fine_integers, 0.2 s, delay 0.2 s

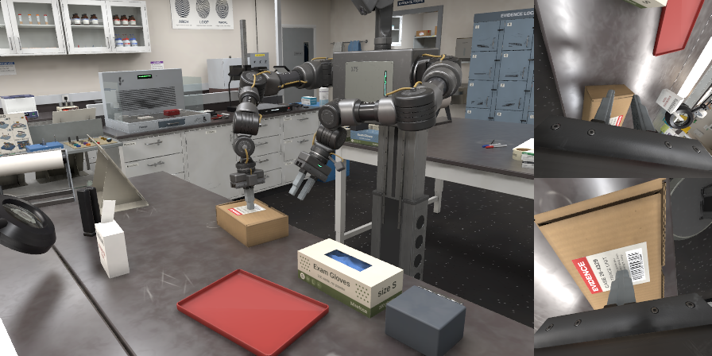R 613 -118 85, 2 13 -99, -99 16 0, 0. L 585 92 172, 56 -16 -81, 82 -8 57, 30. Base. Camera 1432 990 582, -60 -75 -28, -77 64 -4
61308,-11764,8547,-19734,23095,1383,0,58523,9175,17186,19391,17078,4450,3013,0,0,0

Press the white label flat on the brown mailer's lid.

59607,-11419,8686,-19731,23074,1425,31,58612,9141,17140,19396,17086,4443,3013,17,1,2
